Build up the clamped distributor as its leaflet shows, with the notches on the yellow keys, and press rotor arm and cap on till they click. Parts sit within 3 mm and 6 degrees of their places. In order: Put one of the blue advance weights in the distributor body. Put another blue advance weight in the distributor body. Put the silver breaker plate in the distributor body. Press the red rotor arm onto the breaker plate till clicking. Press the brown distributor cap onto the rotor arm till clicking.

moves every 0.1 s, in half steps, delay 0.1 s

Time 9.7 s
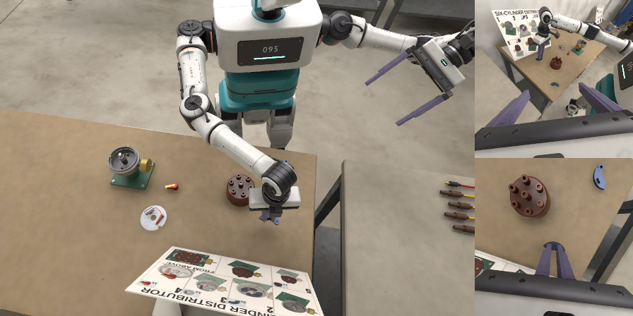C560 R515710318500600500600500501014e467651375 L594650376427565477446466577128e655661443

L498500500 B500500441
B500500449
B500500463
B500500481
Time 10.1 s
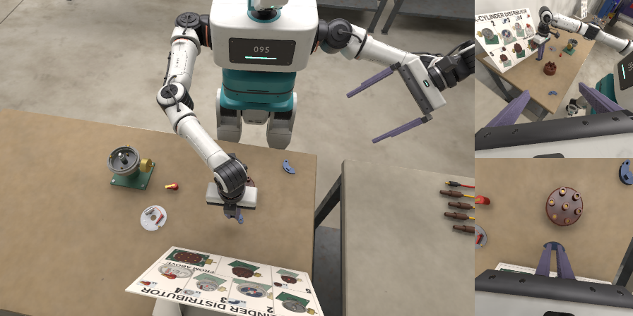C560 R491710320501600500599499485014e452651384 L578650366425565489459466584128e649661422

R504498501 L504500501
L506500501
hold
hold
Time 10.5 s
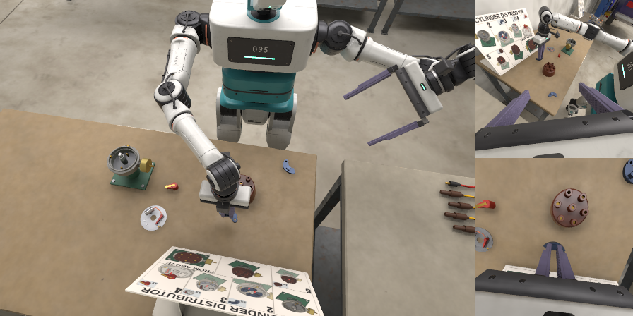C560 R491710320500600500599500485014e452651385 L578650365424565489459466585128e649661421

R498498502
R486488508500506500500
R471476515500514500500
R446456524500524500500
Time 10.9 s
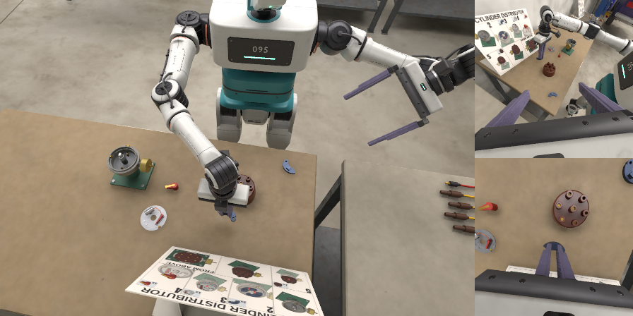C560 R487707322500600500598500480014e447650385 L578650365424564489459466585128e649661421

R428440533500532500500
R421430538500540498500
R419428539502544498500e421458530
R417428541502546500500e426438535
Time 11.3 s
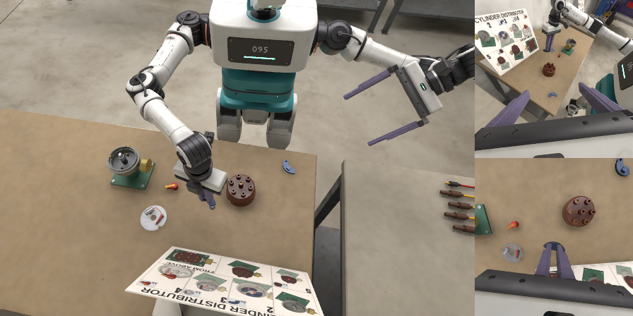C560 R471693330500600499588499453014e429644390 L578650365424564489459466585128e649661421

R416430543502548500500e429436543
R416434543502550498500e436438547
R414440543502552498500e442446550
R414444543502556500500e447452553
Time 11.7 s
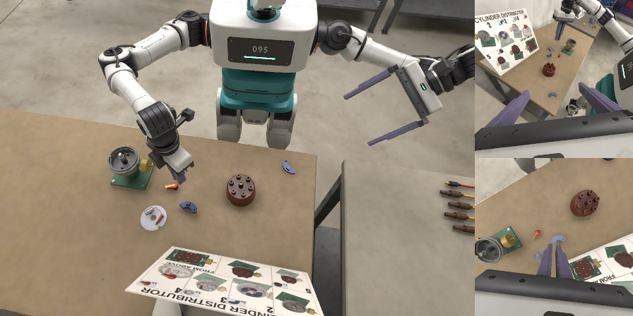C560 R452678339500600499564499423010e414631401 L578650365424564489459466585128e649661421

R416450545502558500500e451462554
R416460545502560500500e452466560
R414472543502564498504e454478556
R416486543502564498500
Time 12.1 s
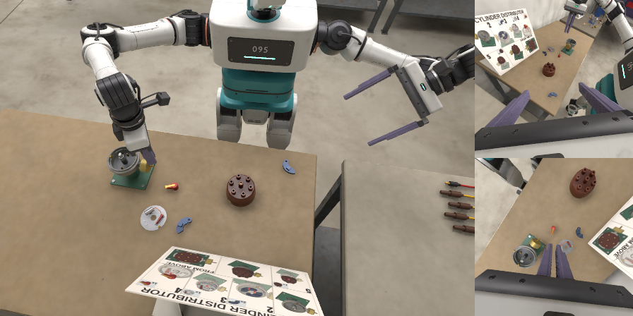C560 R433669349500600499522499403010e403624414 L578650365424564489459466585128e649661421

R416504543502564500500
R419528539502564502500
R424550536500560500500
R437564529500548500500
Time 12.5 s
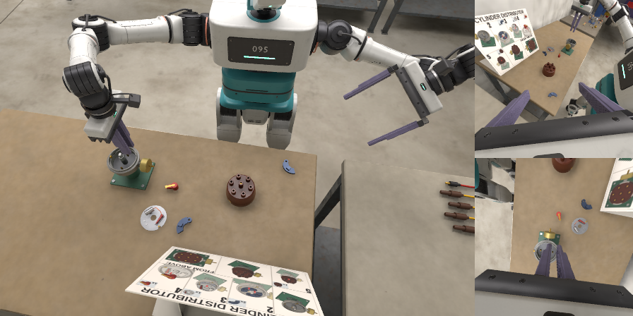C560 R416675358501600500474500403014e392629426 L578650365424564489459466585128e649661421

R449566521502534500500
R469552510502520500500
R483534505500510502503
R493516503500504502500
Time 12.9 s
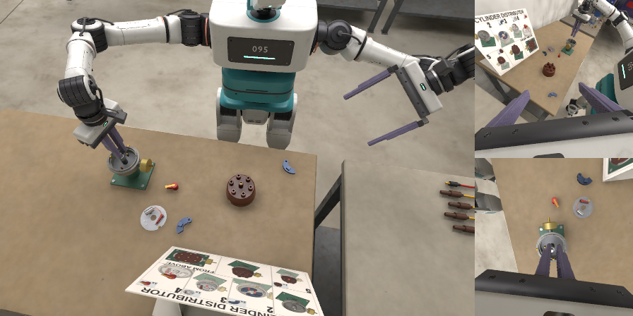C560 R408686361500600500457500410014e388635431 L578650365424565489459466585128e649661421

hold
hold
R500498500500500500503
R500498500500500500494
